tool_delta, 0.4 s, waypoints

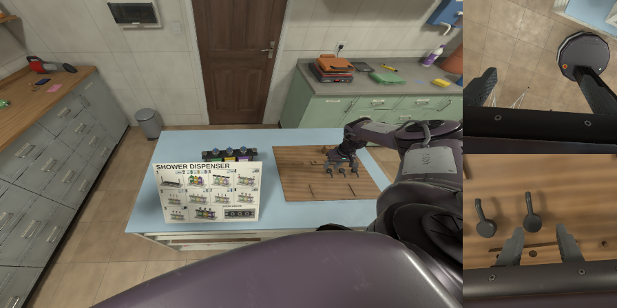R 524 685 449, 0 100 0, -100 0 1, 42. L -542 292 39, 0 100 0, 95 0 30, 110. Base. Head -17 52. Camera 750, 0 79 61, 100 0 0

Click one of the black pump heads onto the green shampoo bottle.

R500489503501500496500 L500500500500500500500 B500500500 E501500
